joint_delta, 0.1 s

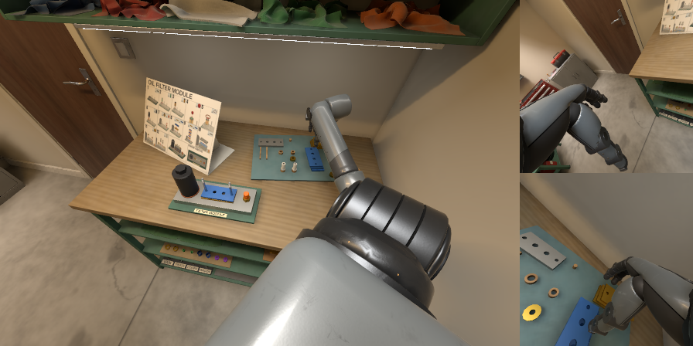R joints -3 38 39 89 23 -74 16, 386 -729 100, 0 1 -100, 65 -76 -1, 80, tips 17 -2 123, 28 95 125, 6 95 124, -13 40 66. L joints 20 47 -7 128 39 -97 36, 542 272 254, 0 0 -100, -100 0 0, 96, tips 17 13 122, 29 -106 123, 6 -107 125, -18 -107 121. Torso joints 731. Base. Head -48 48. Camera 103 -59 624, 45 -50 -74, -74 -67 0

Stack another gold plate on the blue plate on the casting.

R522556517374552560427499t500501500i500500500m500500500r500500500 L500500500500500500500500 B500500500
